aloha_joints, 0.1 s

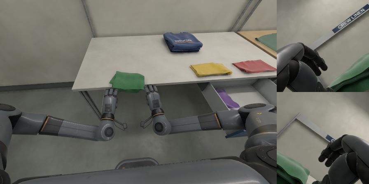R joints 39 56 -95 110 -66 -82 128, 504 -92 868, 88 10 -46, 46 5 89, 42, tips 17 17 124, 26 76 125, 6 76 124, -15 76 121. L joints 55 54 -113 110 -56 -93 133, 503 97 861, 88 -8 -48, -47 5 -88, 38, tips 17 -20 124, 26 -74 124, 6 -73 125, -15 -74 121. Torso joints 617. Base. Head -5 52. Camera 125 -7 1365, 61 -5 -79, -9 -100 0
[0.958, 0.943, -1.978, 1.926, -0.982, -1.623, 2.324, 0.39, 0.017, -0.020, 0.124, 0.026, -0.074, 0.124, 0.006, -0.073, 0.125, -0.015, -0.074, 0.121, 0.686, 0.982, -1.662, 1.916, -1.159, -1.435, 2.228, 0.44, 0.017, 0.017, 0.124, 0.026, 0.076, 0.125, 0.006, 0.076, 0.124, -0.015, 0.076, 0.121, 0.617, 0.000, 0.000, 0.000, -0.086, 0.908]

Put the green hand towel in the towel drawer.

[0.965, 0.941, -1.984, 1.923, -0.976, -1.623, 2.329, 0.40, 0.017, -0.019, 0.124, 0.026, -0.074, 0.124, 0.006, -0.073, 0.124, -0.015, -0.074, 0.121, 0.686, 0.976, -1.661, 1.910, -1.156, -1.434, 2.228, 0.43, 0.017, 0.018, 0.124, 0.026, 0.075, 0.125, 0.006, 0.075, 0.124, -0.015, 0.075, 0.121, 0.617, 0.000, 0.000, 0.000, -0.086, 0.908]
